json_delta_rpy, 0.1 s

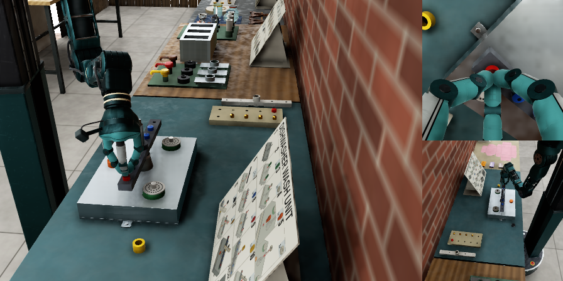R 215 -377 944, 0 0 -100, -5 100 0, 0, tips 0 -7 153, 8 4 154, -8 5 153. Base. Camera 335 -1260 1504, 9 87 -49, 99 -10 0

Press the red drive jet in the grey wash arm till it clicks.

{"arm": {"position": {"x": 0.0, "y": -0.1, "z": -4.1}, "thumb": {"thumb_x": 0.0, "thumb_y": 3.7, "thumb_z": -2.1}, "index": {"index_x": -4.4, "index_y": -2.2, "index_z": -2.4}, "middle": {"middle_x": 2.8, "middle_y": -2.0, "middle_z": -3.3}}}
